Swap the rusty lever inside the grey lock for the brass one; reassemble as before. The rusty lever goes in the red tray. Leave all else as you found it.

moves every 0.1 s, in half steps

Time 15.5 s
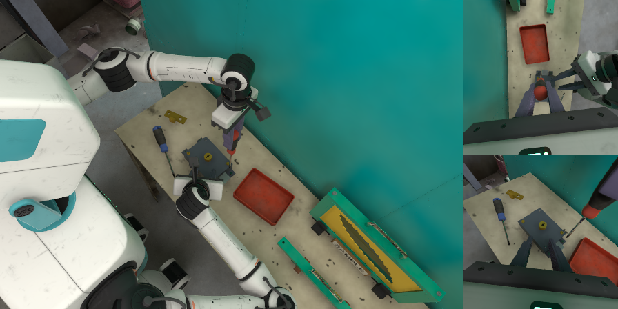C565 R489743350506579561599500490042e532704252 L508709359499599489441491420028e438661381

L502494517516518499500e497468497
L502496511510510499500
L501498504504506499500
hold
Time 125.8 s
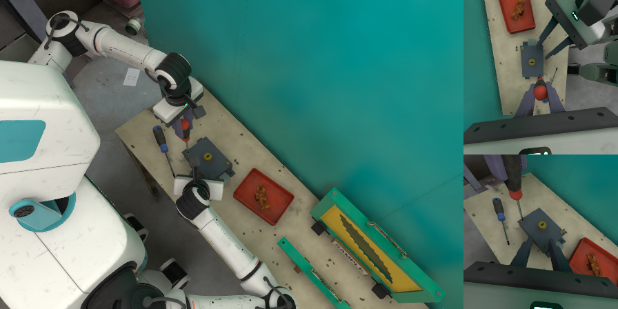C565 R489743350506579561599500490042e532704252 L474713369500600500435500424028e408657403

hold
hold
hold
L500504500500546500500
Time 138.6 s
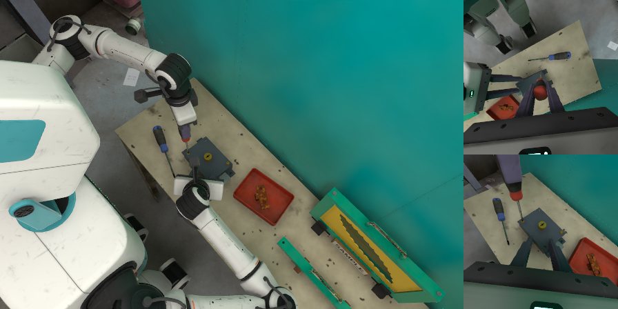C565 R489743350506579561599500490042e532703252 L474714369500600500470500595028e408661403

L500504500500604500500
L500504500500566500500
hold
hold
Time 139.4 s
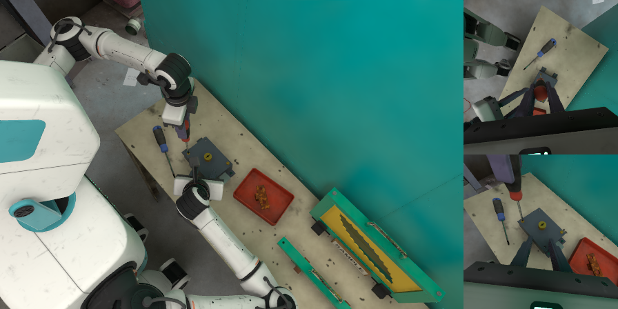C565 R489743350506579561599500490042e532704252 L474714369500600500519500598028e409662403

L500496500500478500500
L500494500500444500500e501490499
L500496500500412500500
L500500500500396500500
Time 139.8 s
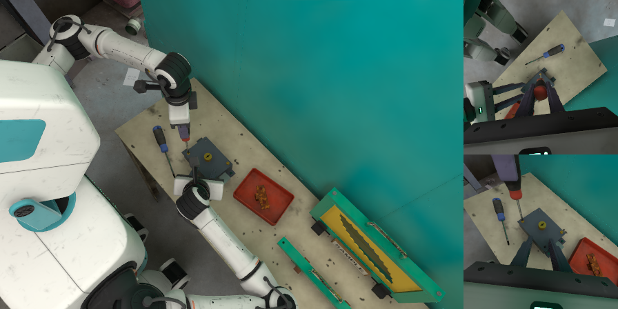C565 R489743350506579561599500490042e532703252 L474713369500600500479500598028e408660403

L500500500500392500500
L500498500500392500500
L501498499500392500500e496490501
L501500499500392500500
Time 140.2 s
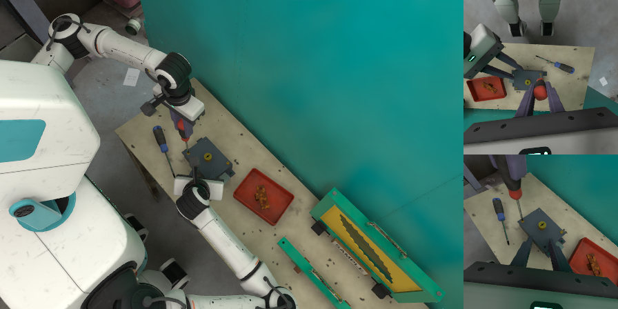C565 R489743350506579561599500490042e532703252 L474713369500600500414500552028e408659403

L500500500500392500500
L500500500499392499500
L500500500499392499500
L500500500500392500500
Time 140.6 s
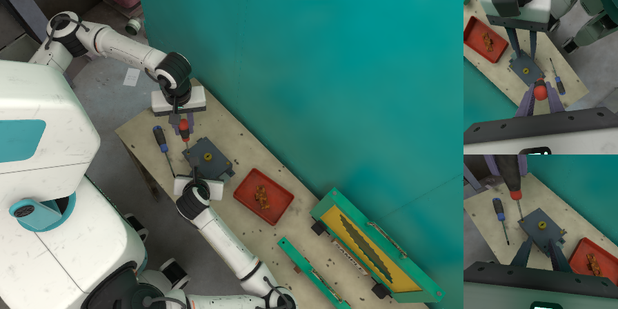C565 R489743350506579561599500490042e532704252 L474713369500600500404500473028e408658403

L500500500500392500500e499484499
L500500500500392500500
L500498500500392500500
L499500501500392500500
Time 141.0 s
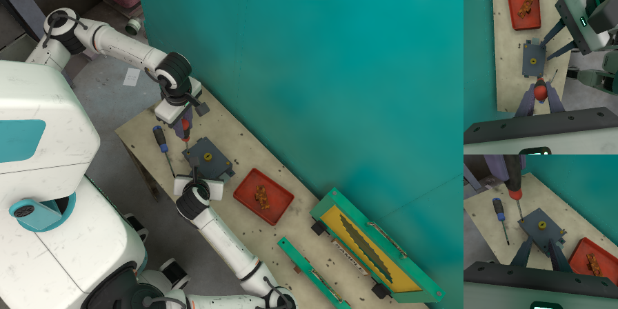C565 R489743350506579561599500490042e532703252 L474713369500600500445500417028e408655403

L500500500500392500500
L500500500500392500500
L500500500500392500500
L500500500500392500500
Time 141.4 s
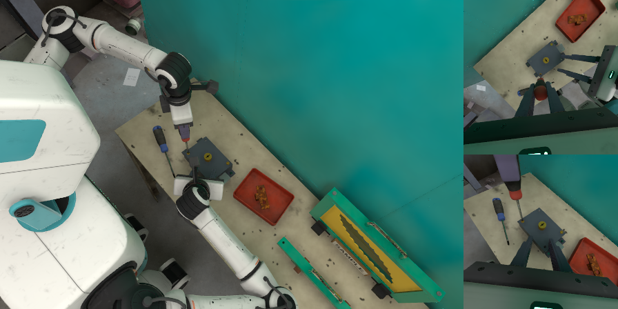C565 R489743350506579561599500490042e532703252 L474713369500600500533500406028e407653403

L500500500500392500500
L500500500500392500500
L500498500500392500500e496482498
L500498500500392500500
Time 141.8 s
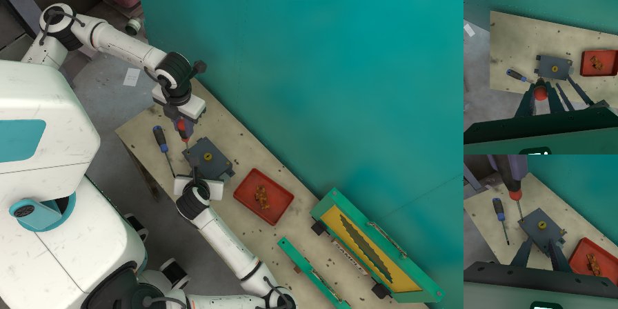C565 R489743350506579561599500490042e532703252 L474713369500600500591500459028e407651403

L500500500501398501500
L500506500501436501500
L500508500500486500500
L499506501500542500500
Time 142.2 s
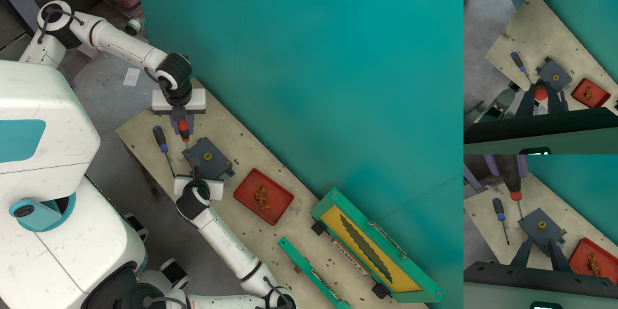C565 R489743350506579561599500490042e532703252 L474714369500600500600500506028e407649402

L499506501500588500500
L500504500500608500500
L500504500500610500500
L500504500500612500500
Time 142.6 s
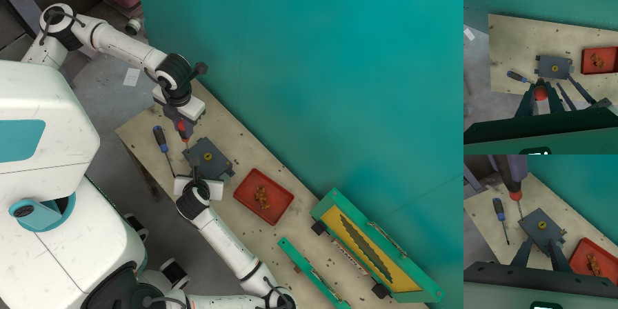C565 R489743350506579561599500490042e532703252 L474714369500600500578500438028e407652403

L500504500500612500500
L500504500500612500500
L500504500500612500500
L500504500500612500500
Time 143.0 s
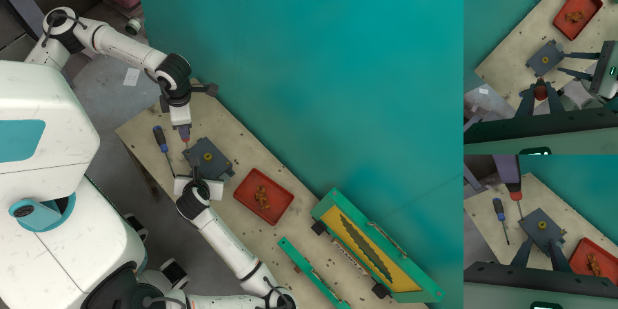C565 R489743350506579561599500490042e532703252 L474714369500600500507500400028e407655403

L500504500500612500500e499504501
L500504500500612500500
L500504500500612500500
L500504500500612500500
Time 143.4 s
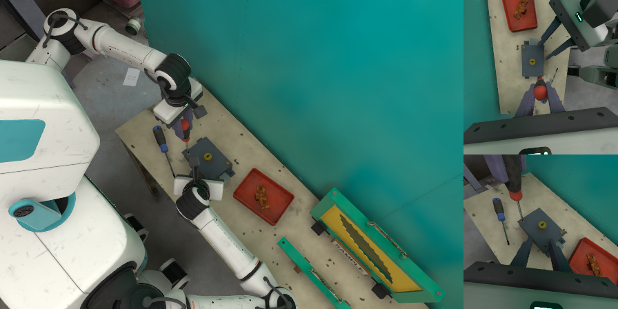C565 R489743350506579561599500490042e532703252 L474714369500600500431500428028e407656403

L500504500500612500500
L500504500500612500500
L500504500500612500500
L500504500500610500500
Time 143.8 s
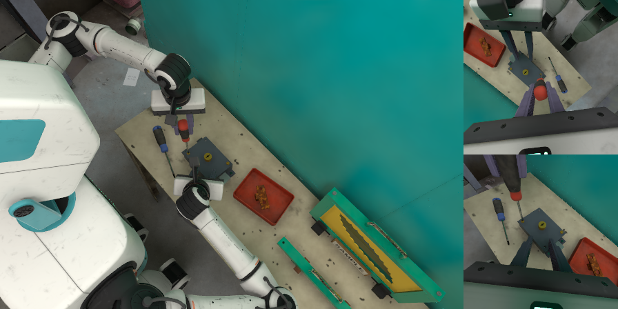C565 R489743350506579561599500490042e532703252 L474714369500600500400500492028e408658403

L500504500501610501500
L500504500501612501500
L500504500500612500500
L500504500500612500500
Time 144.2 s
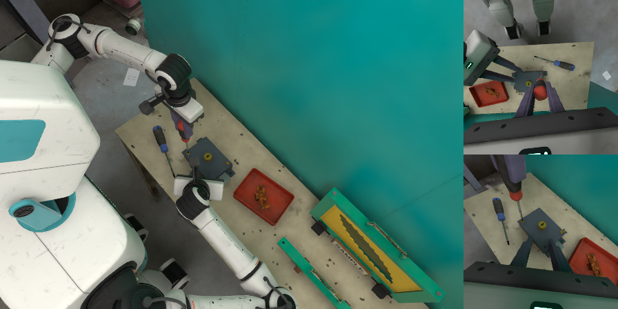C565 R489743350506579561599500490042e532703252 L474714369500600500434500575028e408660403

L500504500500612500500
L500504500500612500500
L500504500500604500500
L500504500500566500500
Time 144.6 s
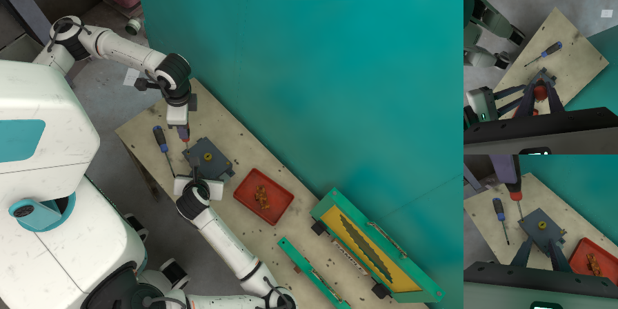C565 R489743350506579561599500490042e532703252 L474714369500600500508500600028e408661403

hold
L500504500500506500500
hold
hold
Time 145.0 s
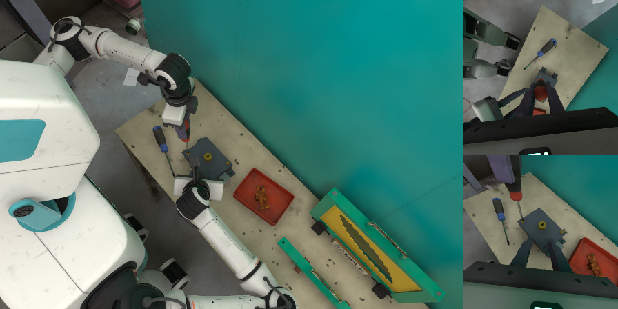C565 R489743350506579561599500490042e532703252 L474714369500600500519500598028e408661403

L500500500500492500500
L500496500500480500500e501490499
L500494500500452500500
L500496500500422500500
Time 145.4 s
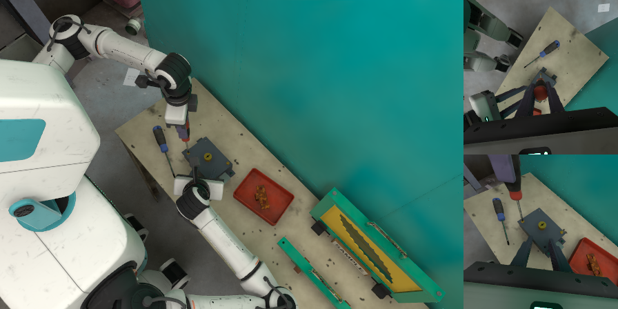C565 R489743350506579561599500490042e532703252 L474714369500600500507500600028e408660403

L500500500500410500500
L501500499500408500500
L501500499500406500500
L500500500500406500500
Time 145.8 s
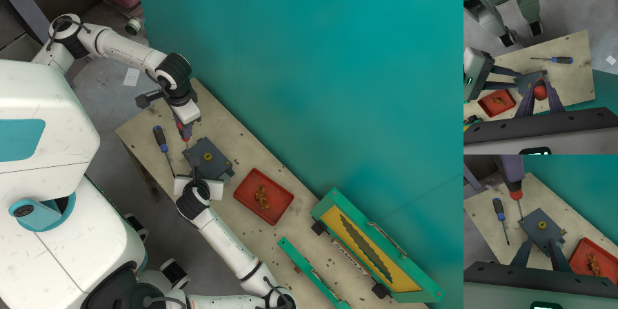C565 R489743350506579561599500490042e532703252 L474713369500600500436500577028e408659403

L500500500500408500500
L500500500499408499500e497488500
L500500500499406499500
L500498500500412500500
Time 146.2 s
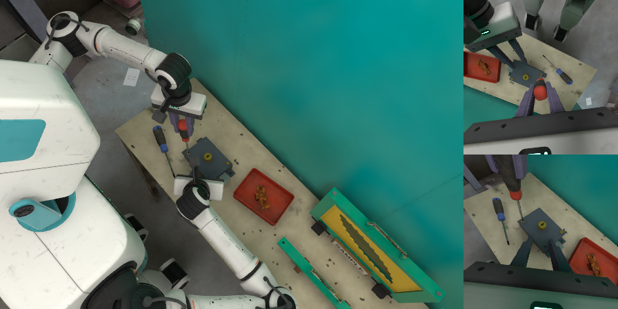C565 R489744350506579561599500490042e532703252 L474714369500600500401500517028e408657403

L500504500500446500500
L500508500500488500500
L500506500500534500500
L500506500500570500500
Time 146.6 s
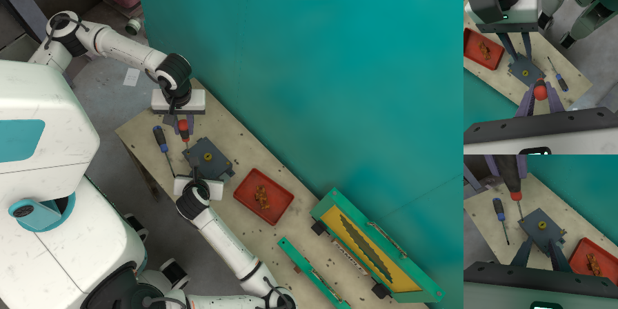C565 R489743350506579561599500490042e532703252 L474714369500600500400500498028e408658403

L500504500500586500500
L500504500500582500500
L500504500500552500500
L500504500500520500500
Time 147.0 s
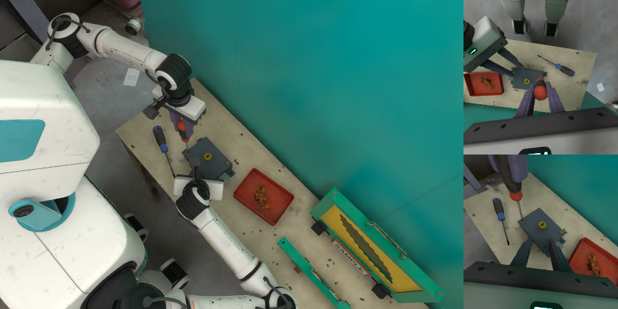C565 R489743350506579561599500490042e532703252 L474714369500600500416500554028e408659403

L500504500500506500500
hold
L500504500500508500500
L500504500500546500500
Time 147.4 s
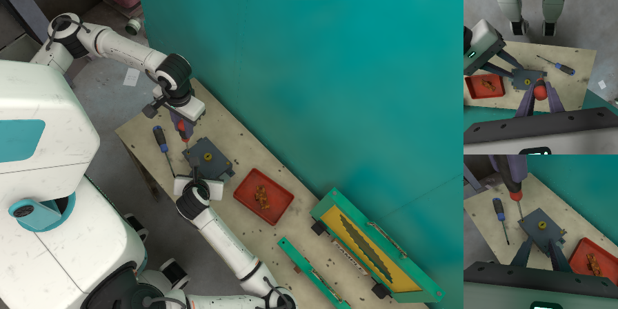C565 R489743350506579561599500490042e532703252 L474714369500600500418500557028e408659403

L500504500500580500500
L500504500500560500500
L500504500500524500500
hold
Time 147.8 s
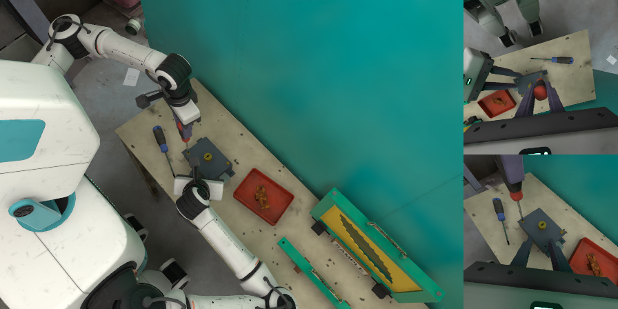C565 R489743350506579561599500490042e532703252 L474714369500600500444500583028e408660403

hold
L500504500500496500500
L500502500500490500500
L500498500500492500500
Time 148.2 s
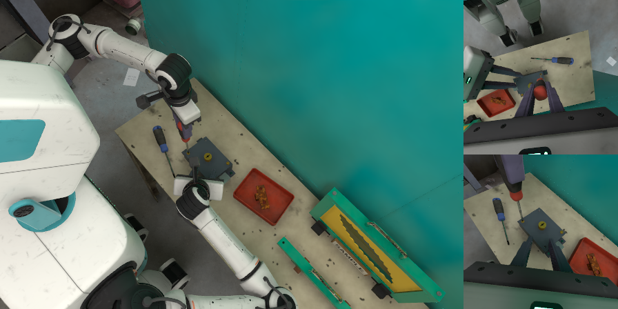C565 R489743350506579561599500490042e532703252 L474714369500600500442500581028e408660403

L500496500500496500500
L500492500500494500500
L500490500500490500500
L504486499500484500500
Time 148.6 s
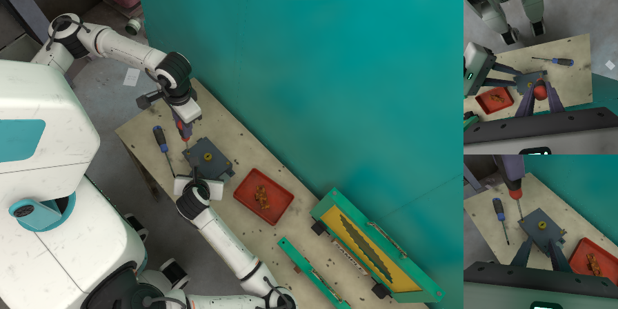C565 R489743350506579561599500490042e532703252 L474713369500600500437500577028e408659403

L510480496500476500500
L526478493500472500500
L544478490500470500500
L562482485500468500500
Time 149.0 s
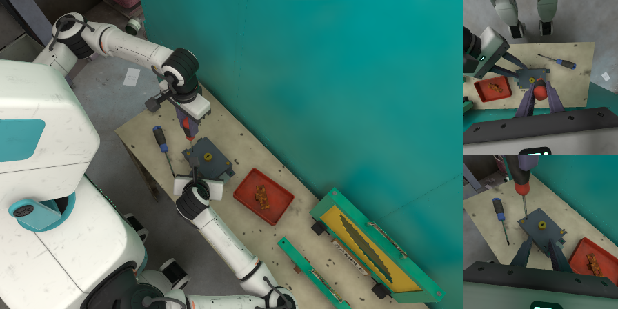C565 R489743350506579561599500490042e532703252 L478709368500600500424500566028e414656400

L572488481501468499500
L576496480501468499500
L576502480500468497500
L573508483500470497500
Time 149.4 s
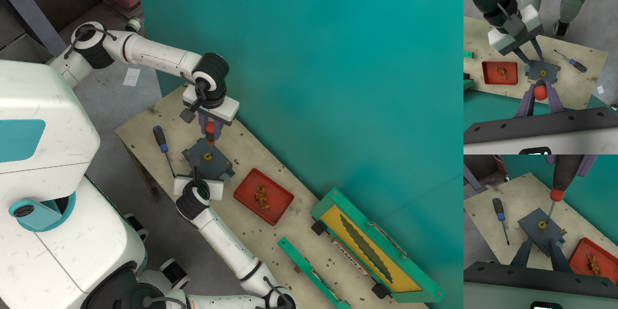C565 R489743350506579561599500490042e532703252 L495707363499600500409499542028e427654391

L565510485501474499500
L546510488501480499500
L529508493500480497500
L513506499500450497500
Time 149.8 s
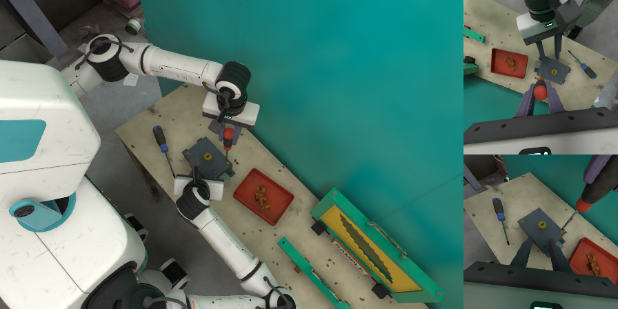C565 R489743350506579561599500490042e532703252 L506709361499600500404499528028e435654383

L503504500500412500500
L500502500500394500500
L500502500500392500500
L500502500500392500500
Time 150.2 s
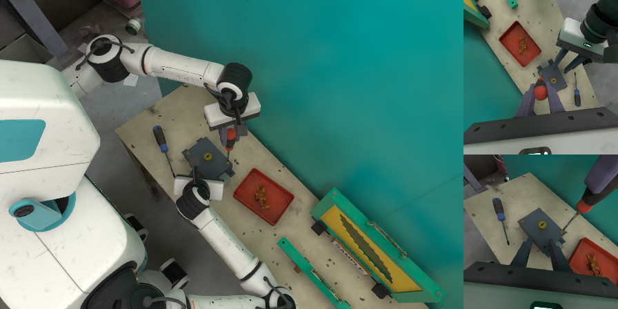C565 R489743350506579561599500490042e532703252 L507710361500600500411500454028e436654382

L500502500500390500500
L500502500500390500500
L500502500500392500500
L500502500501392499500
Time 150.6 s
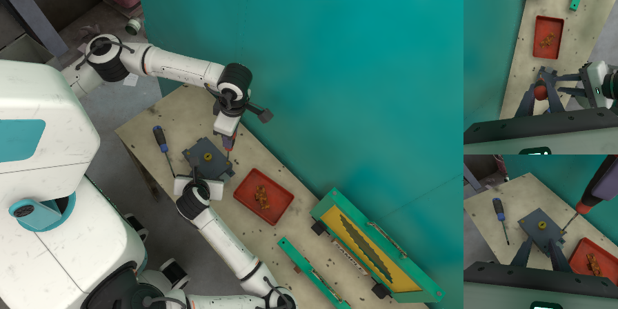C565 R489743350506579561599500490042e532703252 L507710361499600500463500407028e436653382

L500502500501390499500e496488501
L500502500500390500500
L500502500500390500500
L500502500500390500500
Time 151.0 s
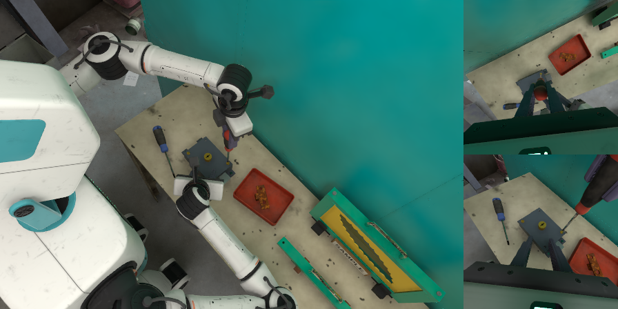C565 R489743350506579561599500490042e532703252 L507711361500600500553500415028e435651382

L499504499500398500500
L499504499500438500500
L500506500500478500500
L500510500
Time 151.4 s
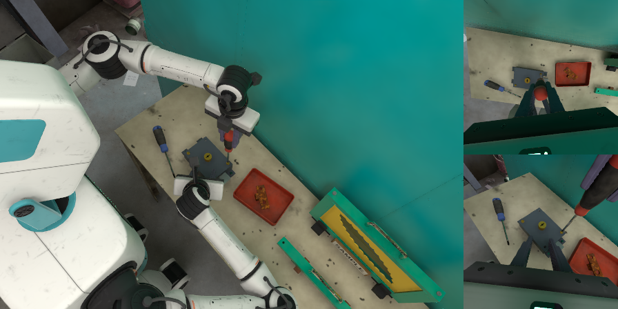C565 R489743350506579561599500490042e532703252 L506712360500600500587500450028e435651382

L500514500500506500500
L500510500500540500500
L500506500500574500500
L500506500500590500500
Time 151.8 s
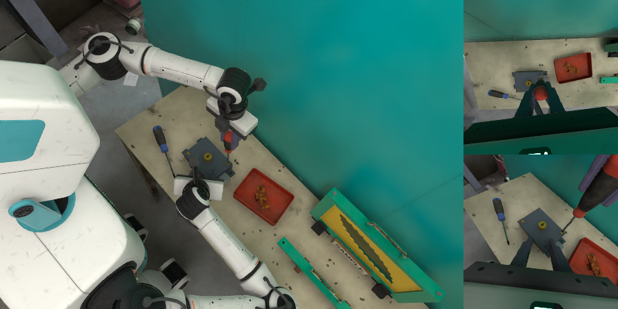C565 R489743350506579561599500490042e532703252 L506713360500600500569500428028e435652383

L500504500500592500500
L500504500500594500500
L501504501500594500500
L500504500500594500500
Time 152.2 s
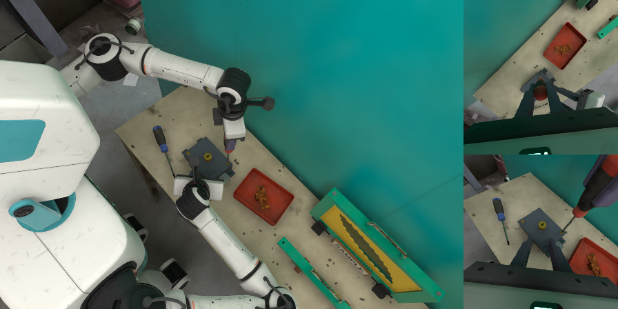C565 R489743350506579561599500490042e532703252 L506713360500600500515500401028e435653383

L500504500500594500500
L500504500500594500500
L501504501499586501500
L501504501499554501500
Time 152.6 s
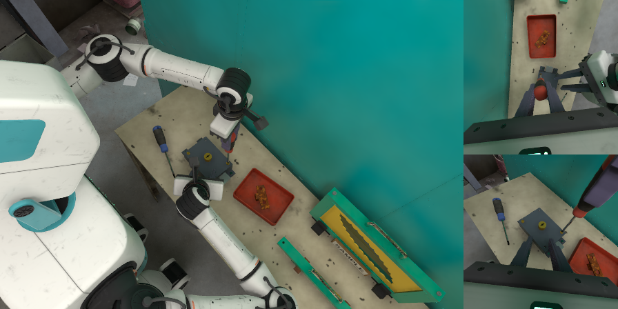C565 R489743350506579561599500490042e532703252 L507713360500600500443500418028e435654383

L500504500500520500500
hold
hold
L500504500500546500500
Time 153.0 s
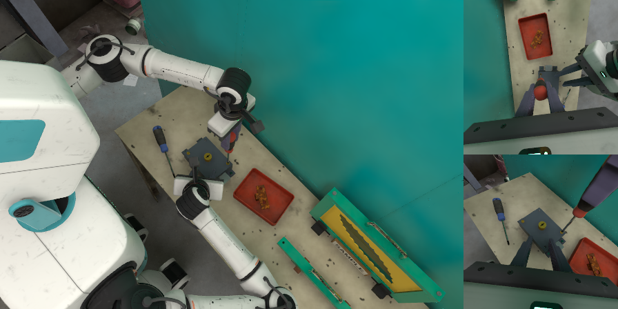C565 R489743350506579561599500490042e532703252 L507713360500600500436500423028e435654383

L500504500500592500500
L500504500500608500500
L500504500500608500500
L500504500500610500500
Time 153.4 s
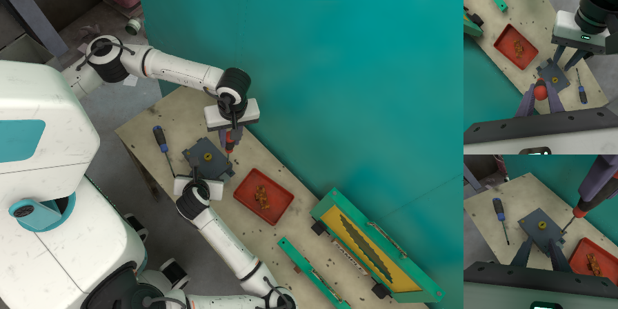C565 R489743350506579561599500490042e532703252 L506713360500600500403500476028e435655383

L500504500499610501500
L501504501499610501500
L500504500500610500500
L500504500500610500500
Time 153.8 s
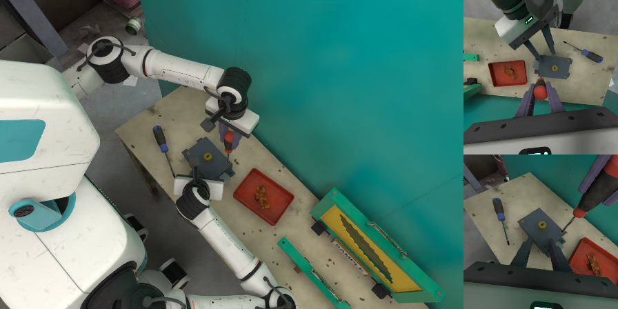C565 R489743350506579561599500490042e532703252 L507713360500600500422500563028e435656383

L500504500500610500500
L500504500500610500500
L500504500500602500500
L500504500500564500500
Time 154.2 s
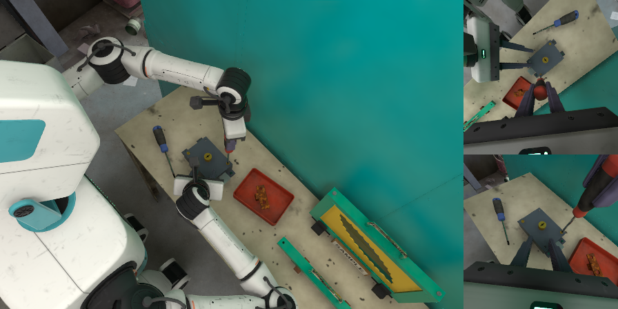C565 R489743350506579561599500490042e532703252 L506714360500600500491500600028e436656383

L500504500500524500500
hold
hold
L500500500500492500500
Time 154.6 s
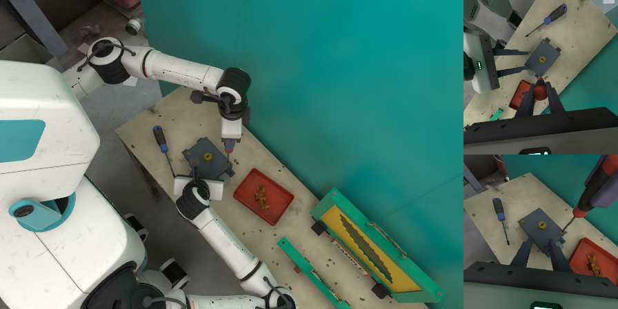C565 R489743350506579561599500490042e532703252 L506714360500600500501500600028e436656383

L500496500500478500500
L500496500500444500500
L500496500500410500500
L500498500500396500500
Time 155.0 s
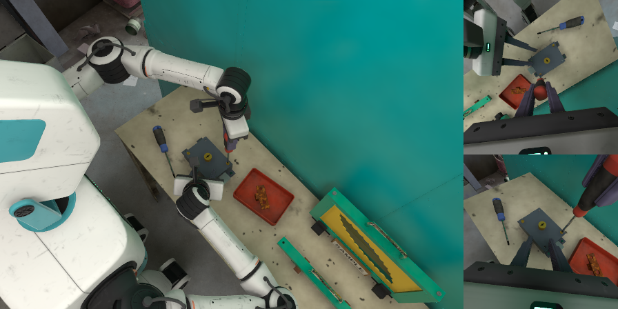C565 R489743350506579561599500490042e532703252 L506713360500600500462500592028e436656383

L500500500500394500500
L500500500500392500500
L500500500500392500500
L500500500500392500500
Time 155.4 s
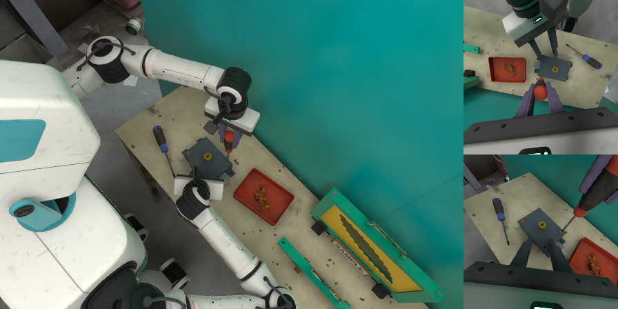C565 R489743350506579561599500490042e532703252 L506713360500600500407500536028e436655383

L500500500500392500500
L500498500499392499500
L500500500499392499500
L500500500500392500500
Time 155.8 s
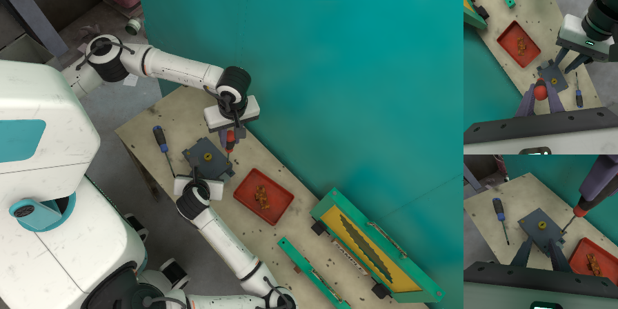C565 R489743350506579561599500490042e532703252 L507713360500600500406500466028e435654383

L500500500500392500500
L500500500500392500500
L500500500500392500500
L500498500500392500500
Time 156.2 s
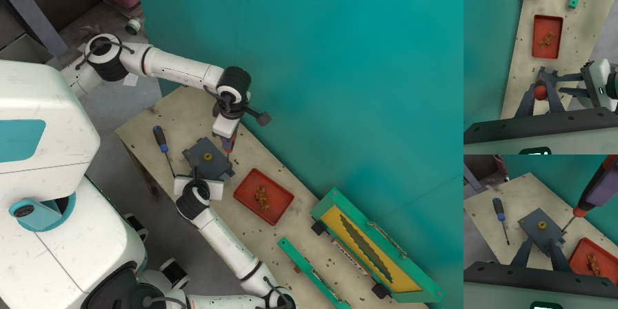C565 R489743350506579561599500490042e532703252 L506713361500600500470500405028e435653383

L500498500500392500500
L500500500500392500500
L500500500500392500500
L500500500500392500500
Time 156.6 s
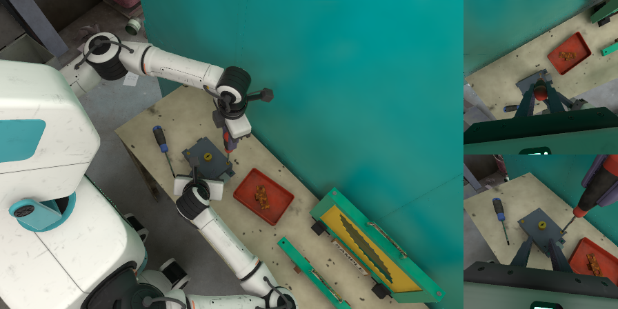C565 R489743350506579561599500490042e532703252 L507713360500600500540500408028e435652383

L500500500500392500500
L500500500500392500500
L500500500500392500500
L499500501501390501500
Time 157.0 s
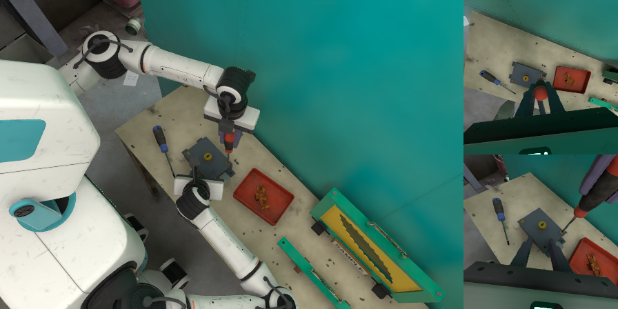C565 R489743350506579561599500490042e532703252 L507713360500600500597500476028e435651383

L499500501501398501500
L500504500500438500500
L500508500500486500500
L500506500500542500500
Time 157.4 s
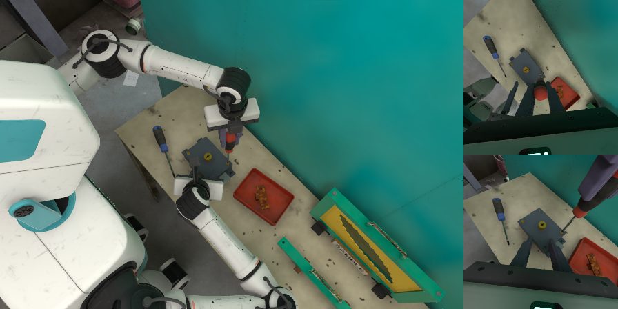C565 R489743350506579561599500490042e532703252 L506713360500600500597500522028e435650383

L500506500500588500500
L500506500500608500500
L500504500500610500500
L500504500500612500500
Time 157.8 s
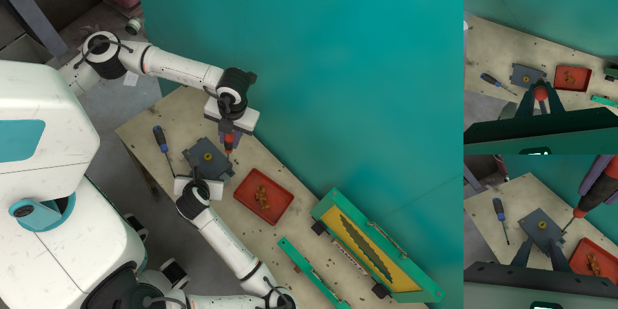C565 R489743350506579561599500490042e532703252 L506714360500600500588500453028e435652383

L500504500500612500500
L500504500500612500500
L500504500500612500500
L501504501499612501500
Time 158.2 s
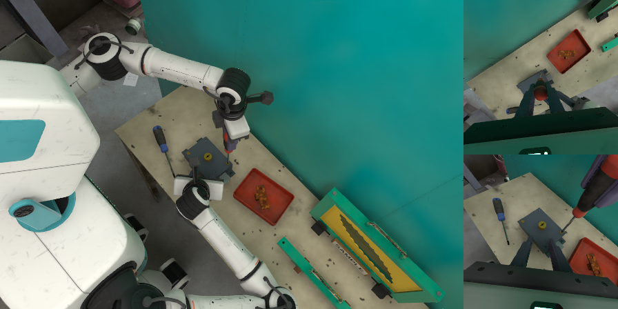C565 R489743350506579561599500490042e532703252 L506714360500600500534500406028e435653383

L501504501499612501500
L500504500500612500500
L499504499500612500500
L500504500500612500500
